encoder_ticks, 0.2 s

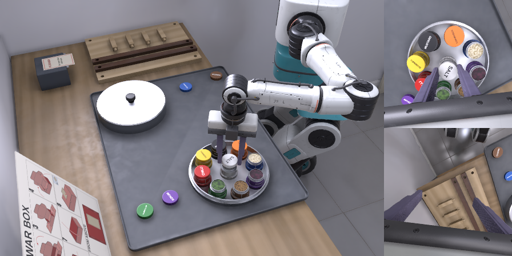R joints 125 17 -107 67 -57 98 -133, 514 -107 253, 0 0 -100, 0 100 0, 128. L joints 82 121 -79 115 96 -92 91, 206 566 71, 0 0 -100, -99 -12 0, 46. Torso joints 267. Base. Camera 100 1378 983, 19 -69 -69, -97 -25 -1
3467,2240,831,2810,1395,3162,539,128,2986,3424,1150,3355,3135,998,3089,46,267,0,0,2048

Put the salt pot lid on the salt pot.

3467,2241,831,2811,1395,3162,539,128,2981,3424,1127,3355,3125,1024,3086,36,267,0,0,2048
